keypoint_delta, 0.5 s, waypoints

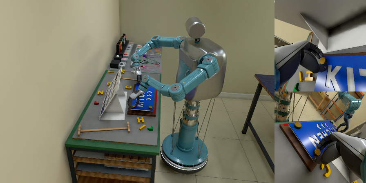R 33 921 1762, 1 100 -3, 21 -3 -98, 36, tips 15 21 124, 24 72 125, 6 72 126. L -6 921 1372, -3 100 -1, 84 3 55, 35, tips 15 -22 124, 24 -72 125, 6 -72 125. Base. Camera 1820, 1 50 86, 100 -2 0

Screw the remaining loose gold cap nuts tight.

R497500497461501470551500541t500500500i500499500m500500500 L497500503473500518538500472t500500500i500500500m500500500 B500500500
